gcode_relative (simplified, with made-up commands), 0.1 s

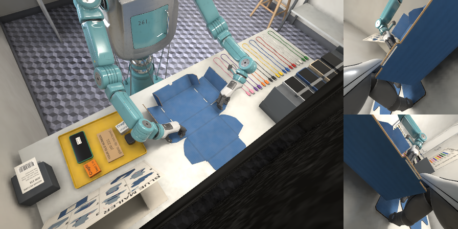R 617 -160 22, 23 20 -95, 6 97 22, 37, tips 13 17 125, 21 69 125, 4 69 125. L 601 144 23, 24 -18 -95, -15 96 -22, 37, tips 13 -18 125, 21 -70 126, 4 -70 126. Base. Camera 892 -429 890, -38 32 -87, 56 83 6

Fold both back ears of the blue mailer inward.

T1 G91 G1 X-0.5 Y-0.8 Z3.3 A0.0 B0.0 C0.0 S22.0
T1 M100 (thumb) 1.0 1.5 0.1
T2 G91 G1 X-0.4 Y0.0 Z3.3 A0.0 B0.0 C0.0 S22.0
T2 M100 (thumb) 0.1 -1.3 0.1
